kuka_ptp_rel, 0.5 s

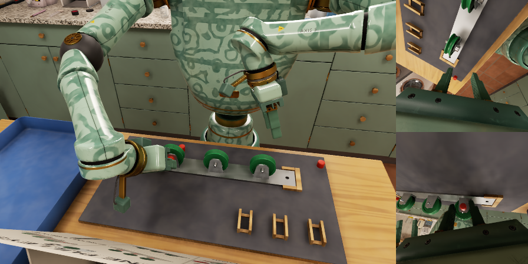R joints 80 20 -87 57 160 -128 77, 461 -117 59, -64 25 -72, 0 -95 -32, 32. L joints 101 23 -104 127 124 -120 71, 350 123 115, 13 32 -94, -95 -23 -21, 44. Torso joints 331. Base. Camera 894 58 522, -76 -16 -62, -19 98 -2

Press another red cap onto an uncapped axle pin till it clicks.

R: PTP_REL {A1 -0.09, A2 -0.08, A3 0.01, A4 -0.17, A5 -0.08, A6 0.01, A7 -0.11}
L: PTP_REL {A1 2.68, A2 -1.48, A3 -10.60, A4 2.68, A5 3.23, A6 -9.91, A7 -3.92}
